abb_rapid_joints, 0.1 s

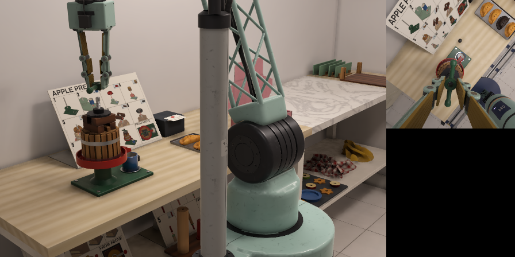R joints -3 16 107 -1 57 59, 673 29 348, 0 -2 -100, -82 -57 0, 33. Torso joints 64. Base. Camera -640 832 683, 70 -64 -31, -68 -73 -1
MoveAbsJ [-3.1,16.1,106.8,-1.1,56.8,59.0], vmax, fine, tool0;
g_MoveTo 33.0;
Set_torso [64.3];
Set_base [0.0,0.0,0.0];

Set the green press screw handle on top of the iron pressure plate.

MoveAbsJ [-3.0,16.6,107.3,-0.2,56.2,58.4], vmax, fine, tool0;
g_MoveTo 0.1;
